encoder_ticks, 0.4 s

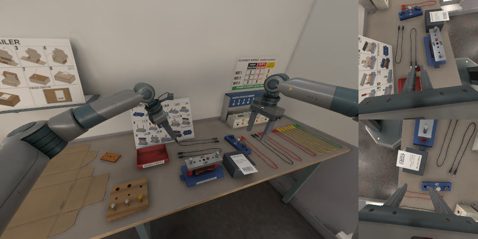R joints 123 72 -114 98 -79 96 -68, 534 -527 999, 0 1 -100, 100 5 0, 76. L joints 90 13 -75 88 95 -80 -12, 622 -108 999, 2 -42 -91, -100 -5 0, 15. Torso joints 625. Base. Camera 143 -24 1375, 84 -20 -50, -24 -97 0
3448,2866,755,3165,1149,3143,1273,76,3072,2201,1195,3050,3127,1133,1910,15,625,0,0,2048

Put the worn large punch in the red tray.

3446,2866,754,3166,1148,3141,1272,76,2938,2322,1245,3032,3136,1250,1717,0,626,0,0,2048
